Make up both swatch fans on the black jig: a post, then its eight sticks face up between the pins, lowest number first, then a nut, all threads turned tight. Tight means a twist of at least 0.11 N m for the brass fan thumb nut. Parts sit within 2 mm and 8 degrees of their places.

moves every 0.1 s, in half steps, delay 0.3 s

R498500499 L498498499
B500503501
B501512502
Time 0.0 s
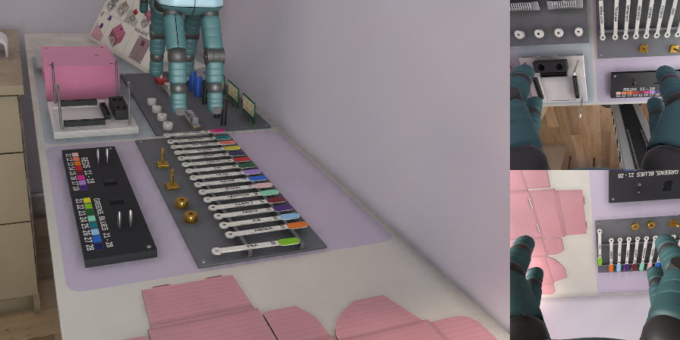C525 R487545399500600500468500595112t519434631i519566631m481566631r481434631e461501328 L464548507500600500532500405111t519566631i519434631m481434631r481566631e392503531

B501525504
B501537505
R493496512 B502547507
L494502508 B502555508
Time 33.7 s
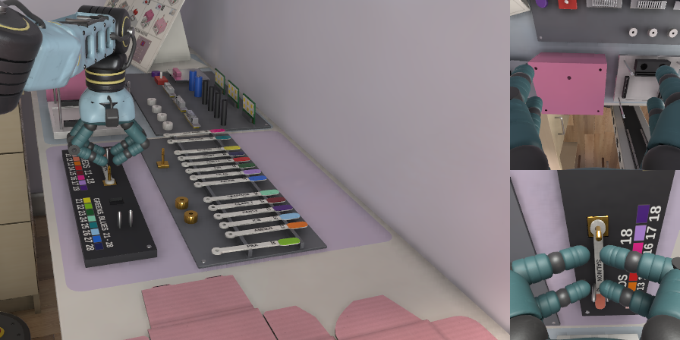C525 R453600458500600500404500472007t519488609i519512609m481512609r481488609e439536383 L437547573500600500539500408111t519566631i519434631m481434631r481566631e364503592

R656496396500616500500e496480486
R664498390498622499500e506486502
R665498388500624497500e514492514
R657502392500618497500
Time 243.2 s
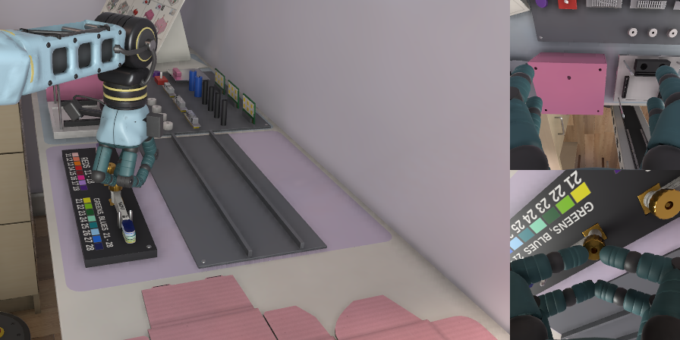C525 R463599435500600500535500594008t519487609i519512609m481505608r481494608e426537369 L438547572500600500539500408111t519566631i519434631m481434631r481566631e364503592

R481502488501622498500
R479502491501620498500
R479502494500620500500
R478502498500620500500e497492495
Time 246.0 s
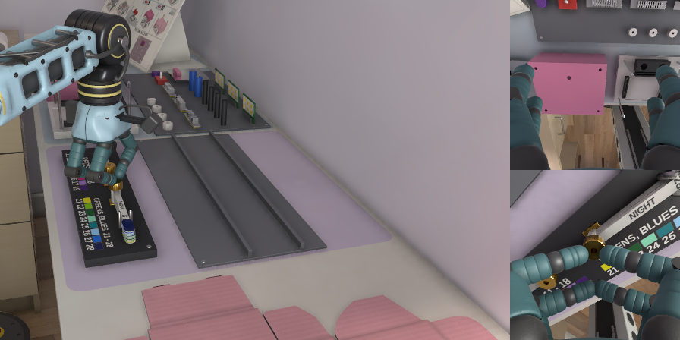C525 R454599438500600500473500404009t519487609i519511609m481506609r481493608e417552371 L438547573500600500539500408111t519566631i519434631m481434631r481566631e364503592

Rt500498500i500504500m500509500r500491500
Rm500507501r500494501
R498498499500498500500r500497501
R498500499500484500500
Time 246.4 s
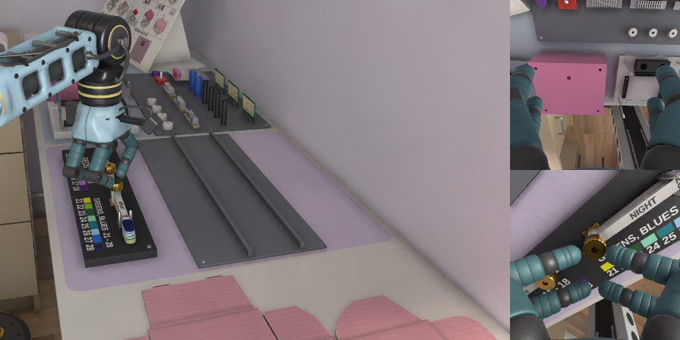C525 R454600438500600500473500404022t519481609i519518609m481515608r481484608e417552371 L438547572500600500539500408111t519566631i519434631m481434631r481566631e364503592

R497500495500464500500
R499500489500432500500r500499500
R498498483500404500500
R503498480500378500500
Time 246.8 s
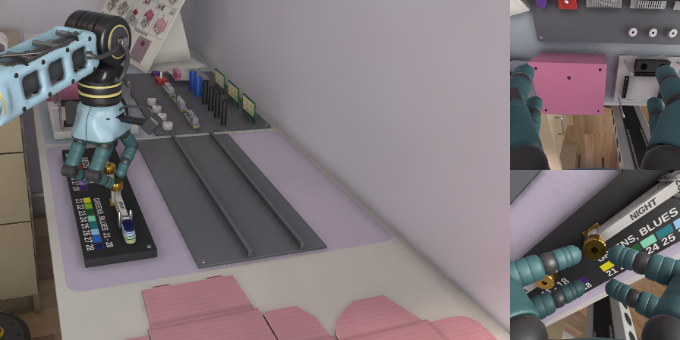C525 R454600438500600500483500401020t519482609i519518609m481517609r481483609e417551371 L438547573500600500539500408111t519566631i519434631m481434631r481566631e364503592

R505498478500362500500
R509500479500352500500
R512500481500348500500
R518500484500346500500
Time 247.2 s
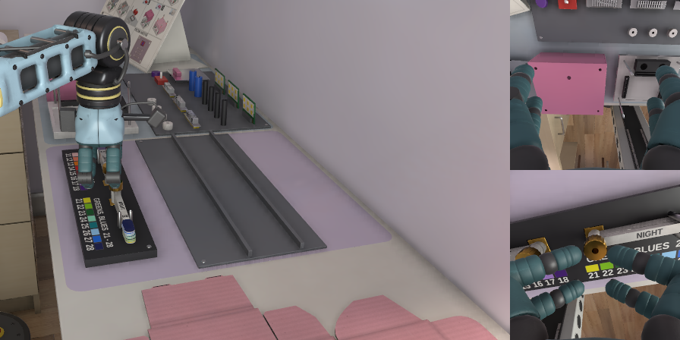C525 R454599435500600500546500411020t519482609i519518609m481517609r481482609e418545368 L438547572500600500539500408111t519566631i519434631m481434631r481566631e364503592

R520498488499344502500
R522498492499344502500
R522498497500344500500
R522498505500346500500
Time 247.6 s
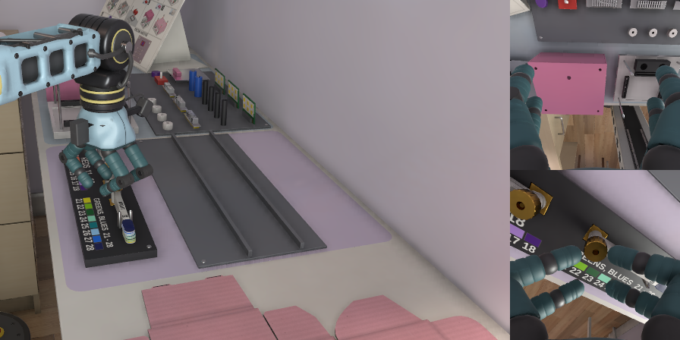C525 R457600433500600500593500464020t519482609i519518609m481517609r481482609e420540366 L438547572500600500539500408111t519566631i519434631m481434631r481566631e364503592

R521500509500346500500
R517500514500344500500
R515500517500344500500
R512498520500344500500
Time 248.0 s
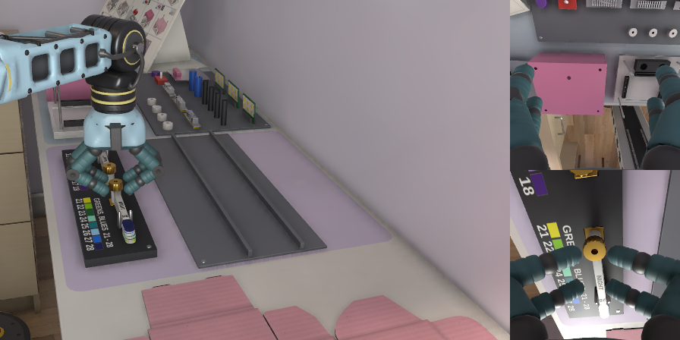C525 R461600433500600500589500546020t519482609i519518609m481518609r481482609e422539367 L438547572500600500539500408111t519566631i519434631m481434631r481566631e364503592

R508498522500346500500
R503498522500346500500
R497498523500346500500
R491498524500344500500
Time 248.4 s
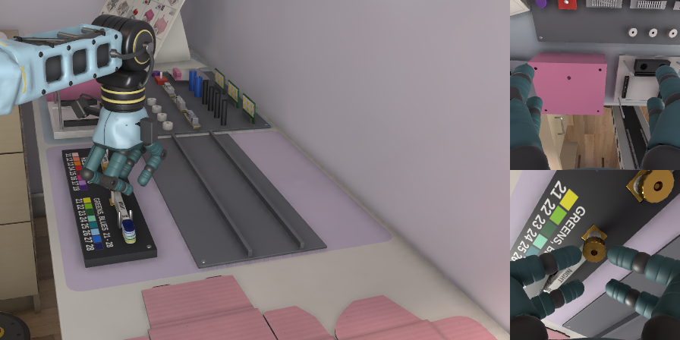C525 R463600436500600500525500597020t519482609i519518609m481518609r481482609e425541369 L438547572500600500539500408111t519566631i519434631m481434631r481566631e364503592

R485500522500344500500
R482500519500344500500
R480500515500346500500
R477498510500346500500
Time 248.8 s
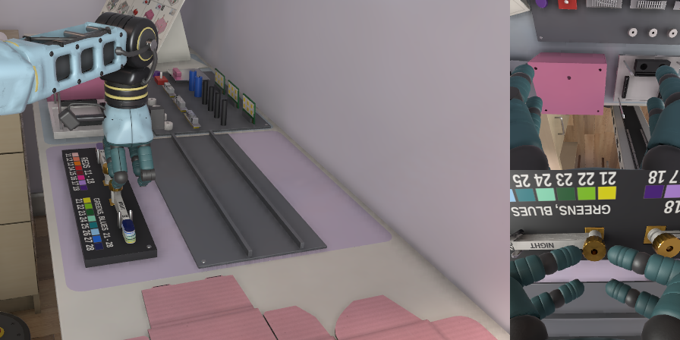C525 R462600440500600500437500577020t519482609i519518609m481518609r481482609e427541372 L438547572500600500539500408111t519566631i519434631m481434631r481566631e364503592

R475498506500346500500
R474498500500344500500
R474500497500346500500
R476500491500354500500
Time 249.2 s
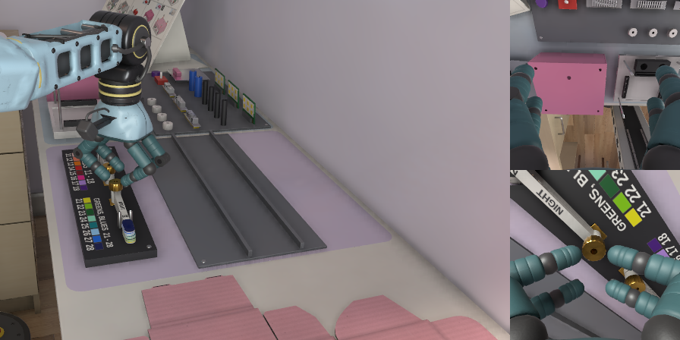C525 R459600441500600500401500515020t519482609i519518609m481518609r481482609e428540372 L438547572500600500539500408111t519566631i519434631m481434631r481566631e364503592

R480498490500366500500t500505500i500496500m500495500r500505500
R484498488500390500500
R487498490500416500500t500505500i500496501m500495500r500505500
R492500494500448500500t500505500i500496501m500495500r500505500
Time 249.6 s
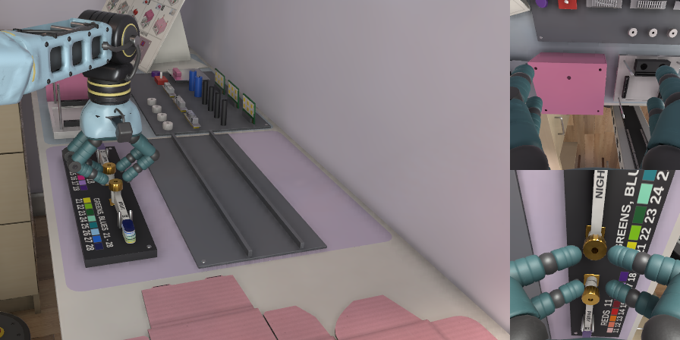C525 R456600441500600500420500440019t519483609i519517609m481517609r481483609e427537370 L438547572500600500539500408111t519566631i519434631m481434631r481566631e364503592

Rt500499500i500498500m500495500r500505500
Rt500499500i500501500m500495500r500505500
R498502499500496500500m500495500r500505500
Ri500501500m500495500r500505500
